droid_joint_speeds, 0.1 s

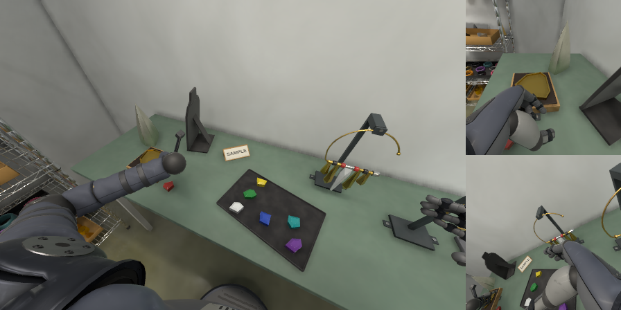R joints -33 45 65 142 -72 64 -115, 334 -279 355, 20 94 -28, 95 -26 -16, 96, tips 15 -12 123, 21 106 124, 4 106 125, -13 107 122, -28 104 102. L joints 22 60 -38 117 8 -95 146, 522 422 105, 63 3 -77, 6 -100 1, 18, tips 15 -24 125, 15 -70 126, 6 -44 74, -10 -41 66, -21 -39 59. Torso joints 834. Base. Camera 128 25 619, 68 22 -70, 31 -95 0

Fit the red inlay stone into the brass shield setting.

[0.00, 0.00, 0.00, 0.00, 0.00, 0.00, 0.00, 0.00, 0.000, 0.000, 0.000, 0.000, 0.000, 0.000, 0.000, 0.000, 0.000, 0.000, 0.000, 0.000, 0.000, 0.000, 0.000, -0.40, 0.70, 0.11, 0.14, 0.34, 1.20, -0.35, 0.68, 0.000, 0.000, 0.000, 0.000, 0.000, 0.000, 0.000, 0.000, 0.000, 0.000, 0.000, 0.000, 0.000, 0.000, 0.000, 0.000, 0.000, 0.000, 0.00]
